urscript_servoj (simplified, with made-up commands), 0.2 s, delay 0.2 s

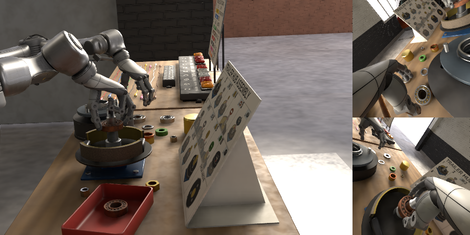R joints 93 51 -78 124 65 -67 70, 593 4 130, 0 0 -100, 86 51 0, 54, tips 13 16 134, 26 86 135, 7 85 135, -11 46 60. L joints 41 86 -33 113 88 -59 9, 616 412 78, 0 0 -100, -87 50 0, 75, tips 11 -5 134, 26 -97 136, 7 -97 136, -11 -43 71. Torso joints 544. Base. Camera 789 -1104 487, -2 95 -30, 100 1 -4
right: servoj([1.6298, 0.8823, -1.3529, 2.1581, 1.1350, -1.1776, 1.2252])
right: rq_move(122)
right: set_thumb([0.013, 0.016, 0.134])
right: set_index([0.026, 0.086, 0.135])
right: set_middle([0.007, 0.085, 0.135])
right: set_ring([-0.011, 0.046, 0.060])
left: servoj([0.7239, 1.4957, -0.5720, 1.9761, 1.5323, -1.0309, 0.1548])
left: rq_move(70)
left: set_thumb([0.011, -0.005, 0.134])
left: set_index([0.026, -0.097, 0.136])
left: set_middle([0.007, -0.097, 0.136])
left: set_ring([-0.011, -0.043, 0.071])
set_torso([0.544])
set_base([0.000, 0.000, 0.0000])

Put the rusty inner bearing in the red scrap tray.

right: servoj([1.7424, 0.9073, -1.2870, 2.1119, 1.3113, -1.2162, 1.1558])
right: rq_move(158)
right: set_thumb([0.015, 0.042, 0.129])
right: set_index([0.025, 0.072, 0.133])
right: set_middle([0.007, 0.072, 0.132])
right: set_ring([-0.011, 0.046, 0.061])
left: rq_move(71)
left: set_thumb([0.012, -0.006, 0.134])
left: set_middle([0.007, -0.096, 0.136])
left: set_ring([-0.011, -0.044, 0.071])
